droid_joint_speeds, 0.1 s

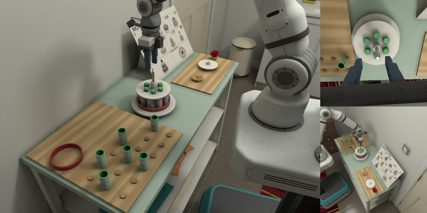R joints 16 24 113 1 42 -9, 547 -135 971, 0 0 -100, -13 -99 0, 44. Torso joints 530. Base. Camera 238 690 1447, 25 -75 -62, -95 -32 0

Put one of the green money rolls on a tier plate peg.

[-0.37, -0.01, 0.04, -0.01, -0.04, 0.37, 0.60, 0.001, 0.000, 0.000, 0.00]
